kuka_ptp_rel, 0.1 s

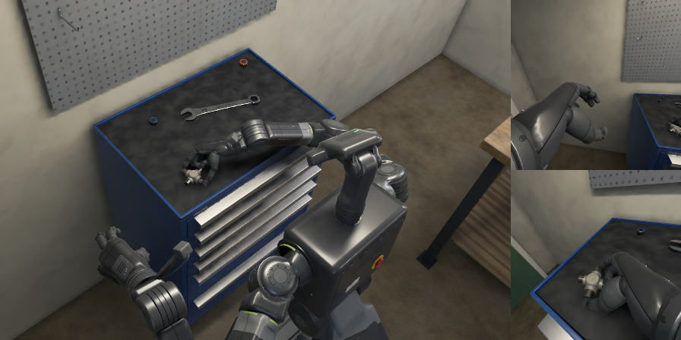R joints 68 24 -62 107 55 -60 76, 472 96 19, -17 66 -73, 97 25 0, 41, tips 15 12 124, 15 92 126, 6 44 70, -10 40 62, -21 39 56. L joints 112 120 -50 120 113 -72 42, 259 452 284, 54 -43 -72, -83 -42 -36, 52, tips 15 -14 124, 24 -80 125, 6 -81 125, -10 -40 67, -22 -39 60. Torso joints 253. Base. Camera -267 703 1248, 41 -48 -78, -68 -73 10

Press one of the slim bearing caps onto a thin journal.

R: GRIP(26.5)
L: GRIP(51.9)
